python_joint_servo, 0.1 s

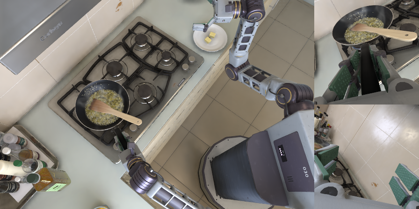R joints 21 44 55 128 -123 87 -21, 433 -598 425, 99 -14 -7, -11 -93 35, 112. L joints 69 -3 -40 57 -116 64 -27, 767 -177 171, 35 -75 -56, -91 -42 0, 24. Torso joints 297. Camera 645 35 1135, -4 -35 -94, -99 11 0
right.servo_j([0.364, 0.766, 0.952, 2.238, -2.146, 1.525, -0.373])
right.gripper.move(0.112)
left.servo_j([1.205, -0.059, -0.694, 0.992, -2.024, 1.113, -0.478])
left.gripper.move(0.024)
torso.move(0.297)

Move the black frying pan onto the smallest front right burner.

right.servo_j([0.364, 0.766, 0.953, 2.239, -2.145, 1.526, -0.373])
left.servo_j([1.152, -0.061, -0.720, 1.103, -2.045, 1.085, -0.419])
left.gripper.move(0.000)
